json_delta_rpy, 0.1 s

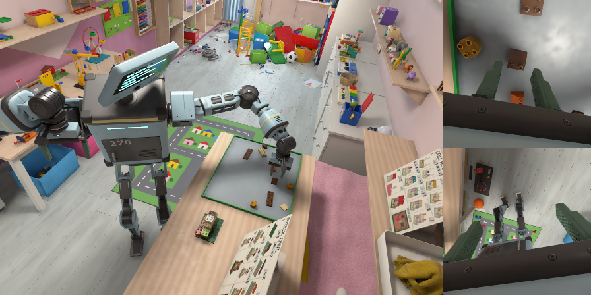R 399 -164 426, 0 0 -100, 0 -100 0, 110. L 253 715 71, -1 -1 -100, -51 -86 1, 44. Base. Camera 1150 167 1081, -73 19 -65, 19 98 8

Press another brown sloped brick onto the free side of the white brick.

{"left": {"position": {"x": 0.2, "y": 0.7, "z": -0.8}}}
